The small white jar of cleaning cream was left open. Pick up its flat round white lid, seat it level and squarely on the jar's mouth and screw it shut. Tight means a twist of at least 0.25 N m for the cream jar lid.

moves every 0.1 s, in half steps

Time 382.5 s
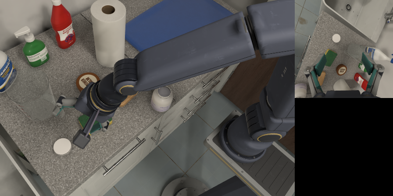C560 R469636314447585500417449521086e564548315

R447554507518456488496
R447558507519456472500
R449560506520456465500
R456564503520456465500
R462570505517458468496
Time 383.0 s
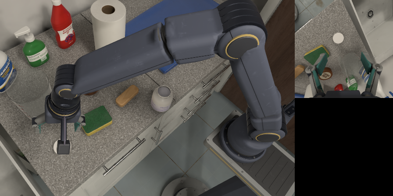C560 R456651315472596498406472479083e538561320

R473580503512464469500
R484592501506470470500
R493590500503476475500
R499574502502482480500
R500546500501488488500
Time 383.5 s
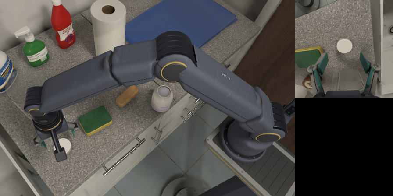C560 R452675316500600500412500452079e518580321

hold
R500502500
hold
R500500500500500500495
R500510500
R498526496500500500492
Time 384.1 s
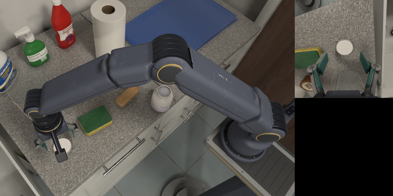C560 R452677316500600500413500451079e517583322

R498536496
R497540498500500500491
R498536499
R500526500
R500518500
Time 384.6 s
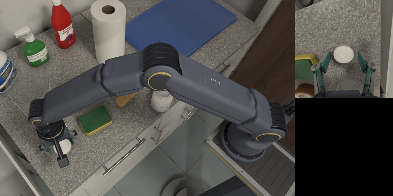C560 R452686315500600500413500451070e514588321

R500514500
R499508502
R499504502
hold
R500500500500500500460
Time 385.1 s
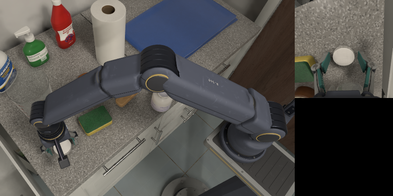C560 R452688315500600500413500451070e513589321

R500498500500500500460
R500498500500500500460
hold
hold
R501500498500500500460
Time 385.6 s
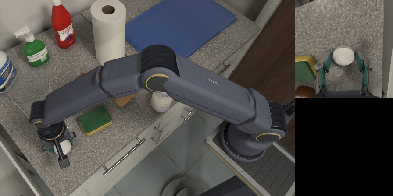C560 R452688315500600500413500451055e513589321

R500500500500500500460
R500500500500500500460
R500500500500500500490
R500500500500500500490
R500500500500500500490
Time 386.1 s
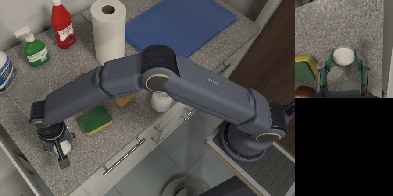C560 R452688315500600500413500451053e513589321

hold
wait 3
R507476505500490500500
R514448508500480500500
R522424510500472500500
R527410514500466500500
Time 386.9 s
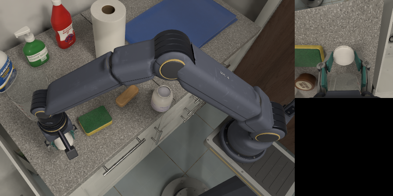C560 R455675317499600500423499437053e518581323

R534408521501462498500
R542414524501458498500
R546430525501452498500
R548450526500448497500
R546466525500444497500e544470531
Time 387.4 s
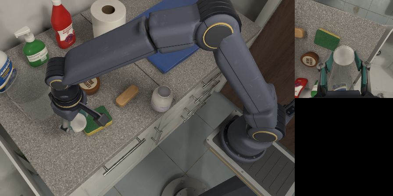C560 R467656324500600500458500409053e533566328

R546476525500440500500
R548484526500440500500
R549490527501440498500
R551494528501440498500
R553496529501440498500
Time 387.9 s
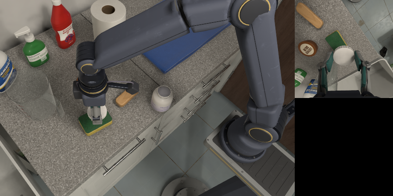C560 R481652331499600500515500401053e545559334

R554496531500440497500
R554496531498442499500
R554498531500440500500
R554498531501440498500
R556496532501440498500
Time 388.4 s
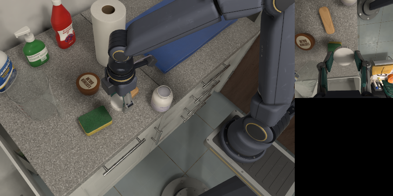C560 R497651339500600500567500426053e558554337

R556496532500440500500
R557498530500440500500
R557498530501440498500
R554496531501440498500
R557496530500440497500
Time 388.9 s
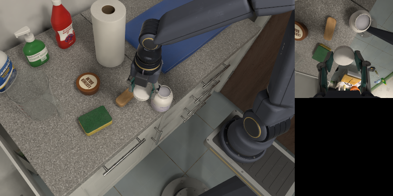C560 R512650348500600500597500474053e570550334

R557498530501438498500
R556498532500438500500
R556496532500440500500
R554496531501442498500
R546498525501450498500
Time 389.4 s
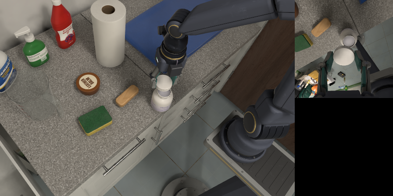C560 R528650356500600500595500530053e578547326

R536498518501462498500
R519498511500478500500
hold
hold
R500500500
R500502500
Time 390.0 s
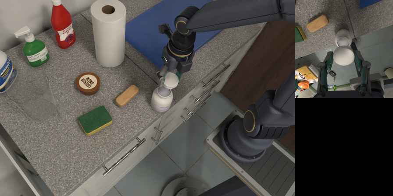C560 R531650358500600500590500543053e579546323

R499518502
R495536504
R494546505
R495550504
R496544502
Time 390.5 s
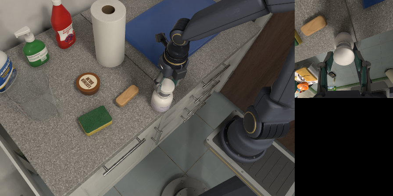C560 R530661359500600499590500543053e577549335

R499532502
R499522502
R499516502
R500512500
R500510500
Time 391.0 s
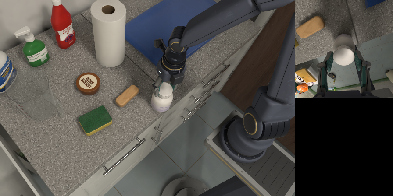C560 R530666359499600500590501543053e574551341

R500510500
R500510500
R500508500
R500506500
R500504500
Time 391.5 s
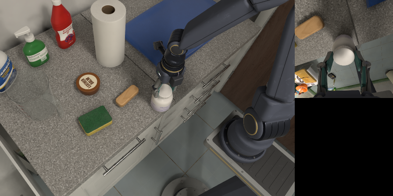C560 R530668359500600500590500543053e573552343

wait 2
R500506500
R500510500500506500500
R500510500500544500500
R500510500500584500500
R502510501500600500500
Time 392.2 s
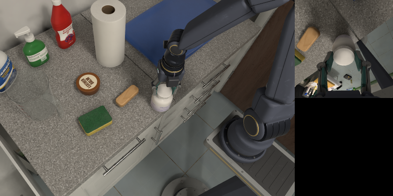C560 R530668359500600500600500502053e572552342

R502510501500604500500
R500510500500604500500
R500510500500604500500
R500510500500604500500
R500510500500604500500
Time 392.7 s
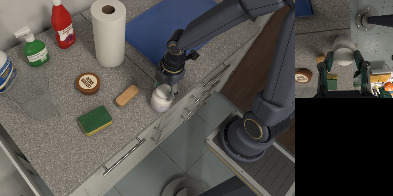C560 R530668359500600500557500418053e568551338

R500510500500604500500
R502510501500606500500
R502510501500606500500
R502510501500604500500
R500510500500604500500
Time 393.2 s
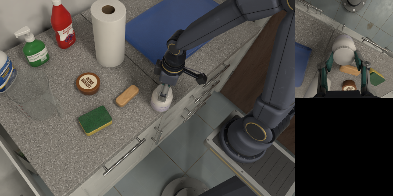C560 R530668359500600500471500404053e566551334

R502510501500604500500
R502510501500606500500
R502510501500606500500
R500510500500604500500
R500510500500604500500
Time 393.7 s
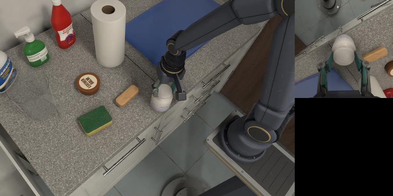C560 R530669359500600500402500481053e563550331

R502510501500606500500
R503510500500606500500
R501510498500604500500
R501510498500596500500
R501506498500560500500
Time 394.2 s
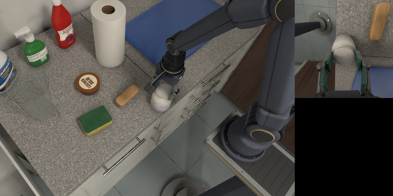C560 R530669359500600501425500567053e560551328

R501500498498522499510
R501500498500506500507
hold
hold
hold
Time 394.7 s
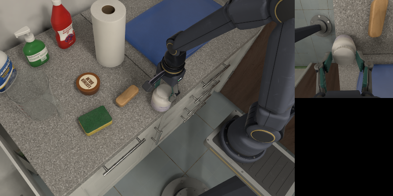C560 R530669359500600501429500570060e560551328

hold
R500496500
R500484500
R499474502
R499482502
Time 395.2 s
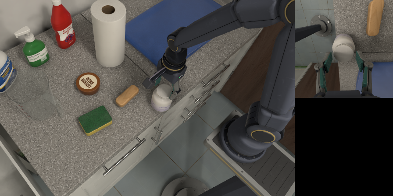C560 R530665359500600501429499570060e563550326

hold
hold
R500500500498500499484
hold
hold
hold
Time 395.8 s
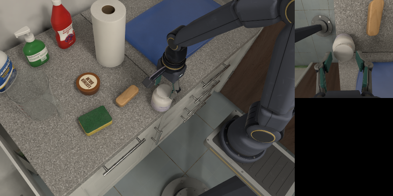C560 R530665359500600500429500570060e563550326

hold
hold
hold
hold
hold
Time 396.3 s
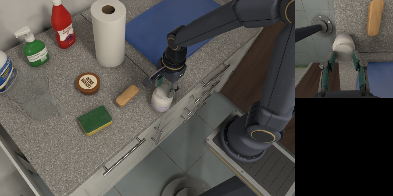C560 R530665359500600500429500570044e563550326

R500506500
R500512500
R500514500
R501518498
R501518498
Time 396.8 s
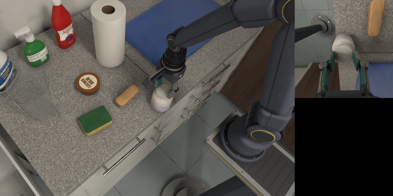C560 R530666359500600500429500570046e562550327

hold
hold
R501522498
R501526498500504500500
R501526498500532500500
R501526498502564501500
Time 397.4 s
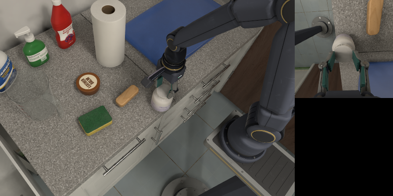C560 R530666359500600500436501577047e561550327

R501526498502576501500
R501526498500574500500
R501526498500548500500
hold
hold
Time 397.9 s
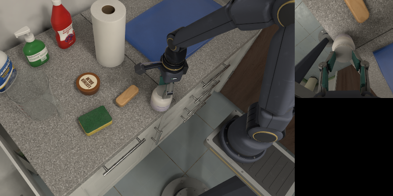C560 R530666360500600500478500598047e560550325

R501498498500504500510
R501470498500504500520
R502436501
R502414501503502502531
R501422498511500512500
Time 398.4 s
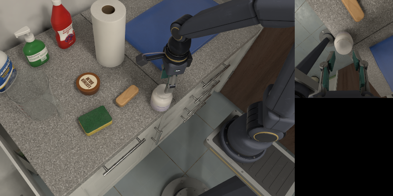C560 R530654359499600501480499598047e572547321

R501434498518500523537
R504440498520500527500
R504442498520500527530
R505442496522500525500
R505444496522500525518
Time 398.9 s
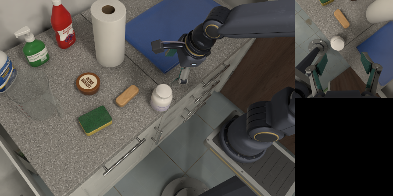C560 R531637359476595520483475595087e602548313

R504452498518500523500
R502464497513500516500
R501480498506500509500
hold
hold
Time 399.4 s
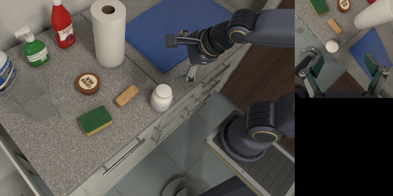C560 R532628358464588530487464592096e614552308

R500500500
hold
hold
hold
hold
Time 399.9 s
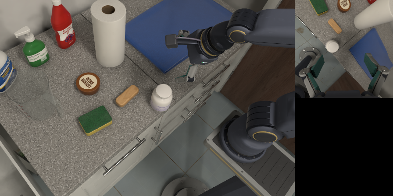C560 R532628358464588530487464592096e614552308

hold
hold
hold
hold
hold
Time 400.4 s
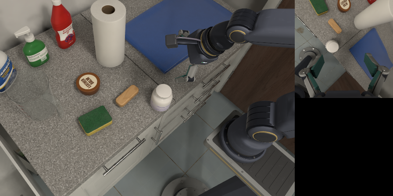C560 R532628358464588530487464592096e614552308

done
